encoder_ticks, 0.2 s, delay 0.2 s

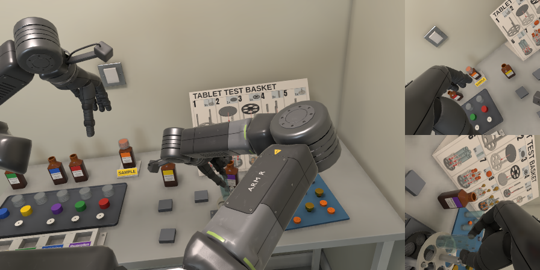R joints 114 41 -119 110 58 -86 68, 506 -276 152, -7 -49 -87, 99 -12 -2, 10, tips 16 28 125, 15 63 126, 7 44 68, -10 41 60, -21 41 55. L joints 112 11 -64 92 73 -112 74, 438 -12 407, 0 0 -100, -100 0 0, 96, tips 15 12 123, 21 -106 124, 4 -106 125, -13 -107 122, -28 -104 102. Torso joints 304. Base. Camera -198 -300 721, 85 8 -51, 2 -99 -11
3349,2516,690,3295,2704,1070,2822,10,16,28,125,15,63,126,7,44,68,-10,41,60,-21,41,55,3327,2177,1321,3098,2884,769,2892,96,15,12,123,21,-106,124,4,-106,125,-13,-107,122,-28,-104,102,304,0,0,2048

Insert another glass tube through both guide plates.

3345,2515,689,3295,2701,1072,2825,0,17,34,123,16,56,124,7,44,69,-10,42,60,-21,40,56,3327,2177,1321,3098,2884,769,2892,96,15,12,123,21,-106,124,4,-106,125,-13,-107,122,-28,-104,102,304,0,0,2048
